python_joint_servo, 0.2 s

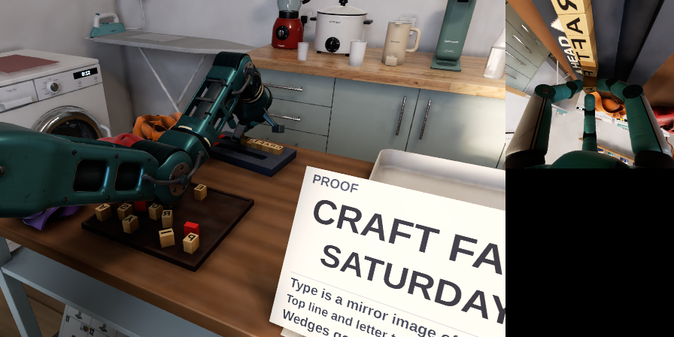R joints 0 55 68 -2 -72 -126, 757 68 57, 37 49 -79, -77 64 4, 19, tips 0 -20 152, 18 10 153, -12 7 149. Torso joints 515. Base. Camera 1 -355 406, 79 39 -47, 45 -89 2
arm.servo_j([0.001, 0.952, 1.186, -0.032, -1.249, -2.192])
arm.gripper.move(0.019)
arm.move_thumb(0.000, -0.020, 0.152)
arm.move_index(0.018, 0.010, 0.153)
arm.move_middle(-0.012, 0.007, 0.149)
torso.move(0.515)
base.move(0.000, 0.000, 0.000)

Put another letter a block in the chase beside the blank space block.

arm.servo_j([0.001, 0.939, 1.182, -0.032, -1.232, -2.192])
arm.gripper.move(0.004)
arm.move_thumb(0.000, -0.015, 0.150)
arm.move_index(0.012, 0.007, 0.150)
